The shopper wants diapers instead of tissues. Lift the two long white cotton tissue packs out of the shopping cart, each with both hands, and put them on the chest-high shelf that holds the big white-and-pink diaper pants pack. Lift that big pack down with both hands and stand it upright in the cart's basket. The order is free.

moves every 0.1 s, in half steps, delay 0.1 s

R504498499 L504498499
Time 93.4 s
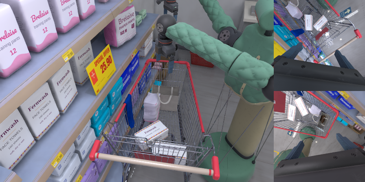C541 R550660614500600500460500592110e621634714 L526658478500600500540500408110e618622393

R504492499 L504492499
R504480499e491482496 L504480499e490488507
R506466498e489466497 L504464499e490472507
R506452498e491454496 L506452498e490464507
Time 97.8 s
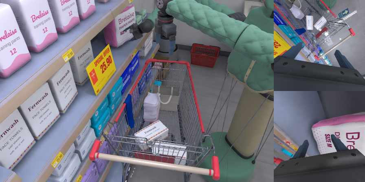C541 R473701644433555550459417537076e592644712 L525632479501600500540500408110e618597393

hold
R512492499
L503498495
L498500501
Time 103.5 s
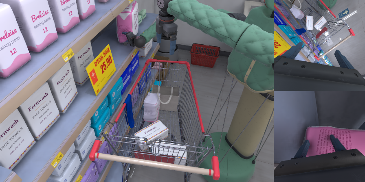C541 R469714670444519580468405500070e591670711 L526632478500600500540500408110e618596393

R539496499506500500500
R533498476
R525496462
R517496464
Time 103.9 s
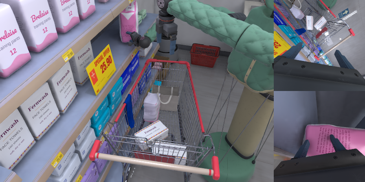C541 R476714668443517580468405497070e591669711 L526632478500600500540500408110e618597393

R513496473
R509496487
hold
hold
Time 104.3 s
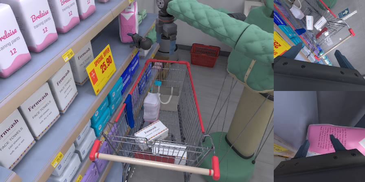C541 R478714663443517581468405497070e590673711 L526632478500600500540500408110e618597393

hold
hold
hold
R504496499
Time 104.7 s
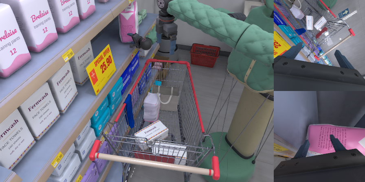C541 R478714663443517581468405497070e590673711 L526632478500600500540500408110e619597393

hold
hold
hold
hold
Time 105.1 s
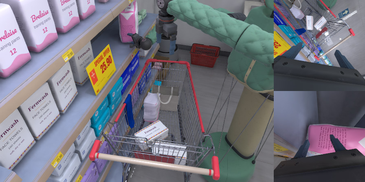C541 R478714663443517581468405497070e590673711 L526632478500600500540500408110e618597393

hold
hold
hold
R504496491500496500500
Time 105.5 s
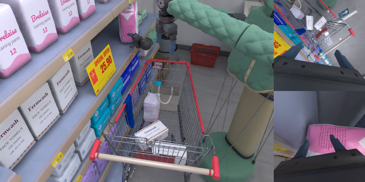C541 R478714663443517581468405497070e590673711 L526632478500600500540500408110e618597393

R502496477500492500505
R499496459500488500500
R494496441500484500510
R492494427502478501500
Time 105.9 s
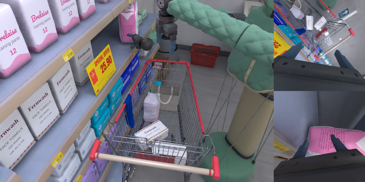C541 R477714656438517576468405495080e589678709 L526632478500600500540500408110e618597393

R493496417501474502505
R492496411500472500500
R492496411500474500505
R492496411500474500500e480558472
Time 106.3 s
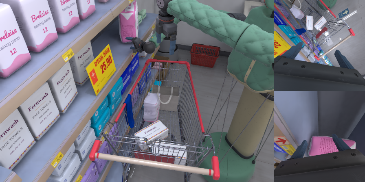C541 R474714638425516564469406488090e587688706 L526632478500600500540500408110e618597393

R492496411500472500505e480552472
R494496410501472502500e479550470
R494496412501474502504
R495496421500476500500
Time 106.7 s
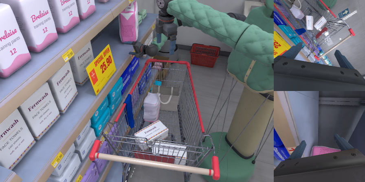C541 R472714618413516547473405482099e583697701 L526632478500600500540500408110e618597393

R496496433500480500500
R499498451500484500500
R500498469500490500500
R502496485500494500500
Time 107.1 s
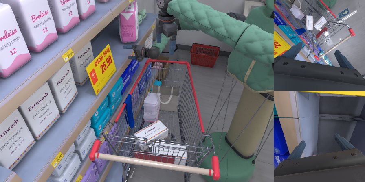C541 R471714606408516535475406479099e581702697 L526632478500600500540500408110e618597393

hold
hold
hold
Re492502492
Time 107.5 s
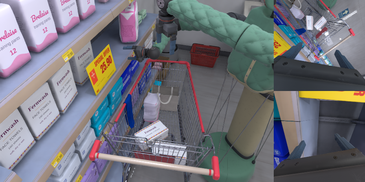C541 R471714605407517534475406478099e581702697 L526632478500600500540500408110e618597393

Re486486496
Re482476497
Re481472497
Re482478495
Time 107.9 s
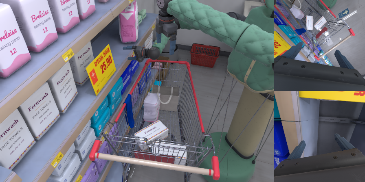C541 R471714605407516534475406478099e579695698 L526632478500600500540500408110e618597393

Re484482494
Re484480494
Re484482494
Re486484496
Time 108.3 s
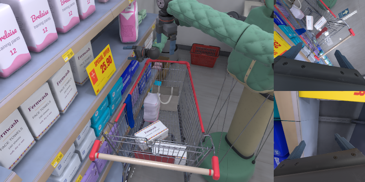C541 R471714605407516534475405478099e577689699 L526632478500600500540500408110e618597393

Re485488492
Re483482492
Re483484492
Re485486492
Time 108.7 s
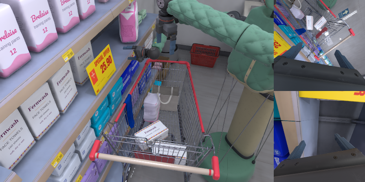C541 R471714605407516534475405478099e575683699 L526632478500600500540500408110e618597393

Re485488490
Re485486492
Re485490490
Re485488490
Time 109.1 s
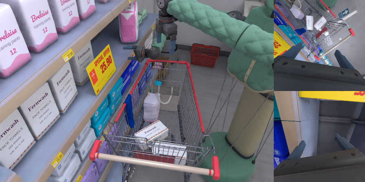C541 R471714605407516534475405479099e573679699 L526632478500600500540500408110e618597393

hold
Re488490493
Re485488490
Re485488490
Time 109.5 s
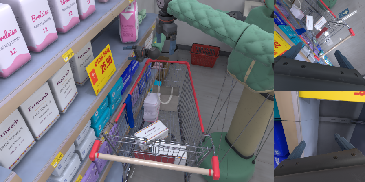C541 R471714605407516534475405479099e572675698 L526632478500600500540500408110e618597393

Re485486490
Re485486490
Re485486490
hold
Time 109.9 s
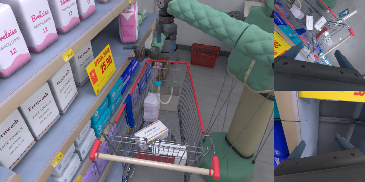C541 R471714605407516534475405479099e570671698 L526632478500600500540500408110e618597393

Re484486488
hold
Re484488488
Re482482486
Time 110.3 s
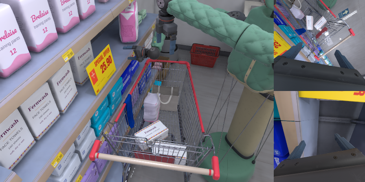C541 R471714605407516534475405479099e569668697 L526632478500600500540500408110e618597393

hold
Re484486488
Re481480484
hold
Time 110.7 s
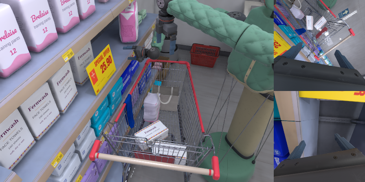C541 R471714605407516534475405478099e568663697 L526632478500600500540500408110e618597393

Re484486488
hold
hold
hold
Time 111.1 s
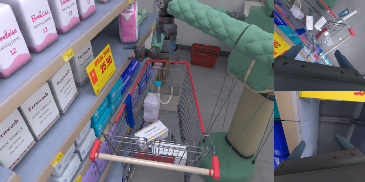C541 R471714605407516534475405479099e567661696 L526632478500600500540500408110e618596393

hold
Le493494512
Le503472518
Le509456525
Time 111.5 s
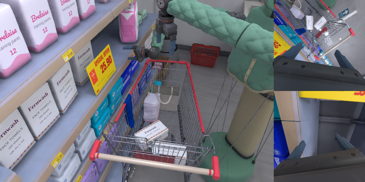C541 R470714605407517534475406479099e567662696 L526632478500600500540500408110e620593394

Le512448530
Le511450532
Le510452535
Le508452537
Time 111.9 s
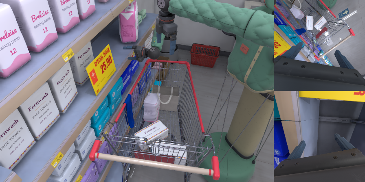C541 R471714605407516534475405479099e567662696 L526632478500600500540500408110e626580399

Le509454539
Le507454542
Le505460540
hold
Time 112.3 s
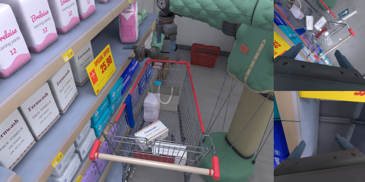C541 R470714605407517534475405479099e567662696 L526632478500600500540500408110e631569406

hold
hold
hold
R506498498498502501500 L504502501501498502500
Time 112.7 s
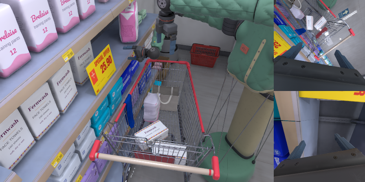C541 R470714604407517534475406478099e567662696 L526632478500600500540500408110e632568406

R508500498494504500500 L505510505501494502500
R511504495488506495500 L507522510499490504500
R517508493481510493503 L506532515497484505500
R520512490475512492500 L507544519498478507500
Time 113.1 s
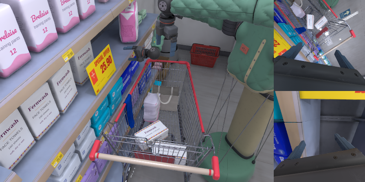C541 R472716604410522536472405488099e566662695 L526637480498600499547500412110e631568407

R522518488473514491500 L508554521500476508500
R523518487470514490500 L506558521500474508500
R525518487470516488500 L506558523498472509500
R525518487470516488500 L509558525498474509500
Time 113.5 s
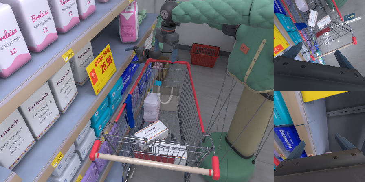C541 R477720601416538539464407513102e564663693 L527650485492600497563503423110e629568409

R525518485470516490500 L509558526498474509500
R525516485470514490500 L509558525498474509500
R525518485468514490500 L508558523498474509500
R524518483470516490500 L508556523500474508500
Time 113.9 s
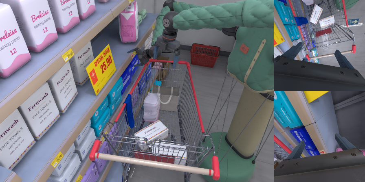C541 R482725598424553538460416538102e564664693 L528663491487599493577506437110e626566415

R525518478472518489500 L508558523500474508500
R524520475472520489500 L508560523498476509500
R525524472475522490500 L508562521499476511500
R527524472475524490500 L508562523499476511500
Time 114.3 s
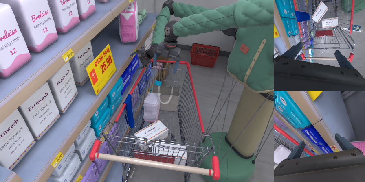C541 R486731593434566536462430560102e561665690 L529677496482598490587511453110e621565423

R526524468475524490500 L510562522501478510500
R526524468476524490500 L510560522501478510500
R528524467476524490503 L510560522499478511500
R526522468475524490500 L510562522499478511500
